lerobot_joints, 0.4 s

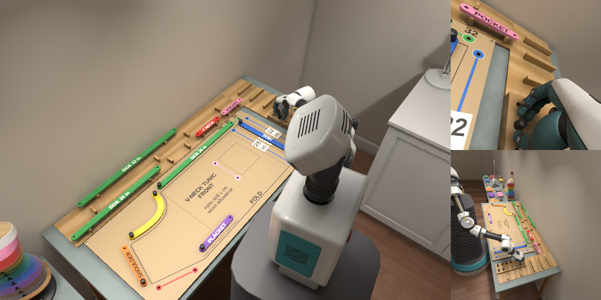R joints -3 62 57 66 -33 1, 342 -741 26, 3 -2 -100, 86 -50 4, 21, tips 14 29 124, 24 65 125, 6 65 126, -10 40 66, -21 39 60. Torso joints 405. Base. Camera -65 522 1248, 32 -58 -75, -87 -48 0
{"j1.pos": -2.5, "j2.pos": 61.8, "j3.pos": 57.4, "j4.pos": 66.3, "j5.pos": -33.3, "j6.pos": 1.1, "grip.pos": 22, "thumb_x.pos": 14.5, "thumb_y.pos": 29.0, "thumb_z.pos": 124.1, "index_x.pos": 24.1, "index_y.pos": 64.9, "index_z.pos": 125.1, "middle_x.pos": 6.2, "middle_y.pos": 65.0, "middle_z.pos": 125.6, "ring_x.pos": -10.2, "ring_y.pos": 40.3, "ring_z.pos": 66.0, "little_x.pos": -21.4, "little_y.pos": 39.2, "little_z.pos": 59.6, "t1.pos": 404.8, "forward.pos": 0.0, "left.pos": 0.0, "turn_left.pos": 0.0}

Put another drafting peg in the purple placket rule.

{"j1.pos": -2.5, "j2.pos": 61.8, "j3.pos": 57.4, "j4.pos": 66.2, "j5.pos": -33.3, "j6.pos": 1.1, "grip.pos": 9, "thumb_x.pos": 15.0, "thumb_y.pos": 35.7, "thumb_z.pos": 124.2, "index_x.pos": 24.1, "index_y.pos": 58.1, "index_z.pos": 125.2, "middle_x.pos": 6.2, "middle_y.pos": 56.7, "middle_z.pos": 124.9, "ring_x.pos": -10.2, "ring_y.pos": 40.4, "ring_z.pos": 66.2, "little_x.pos": -21.0, "little_y.pos": 39.3, "little_z.pos": 59.6, "t1.pos": 404.8, "forward.pos": -0.1, "left.pos": 0.0, "turn_left.pos": 0.0}
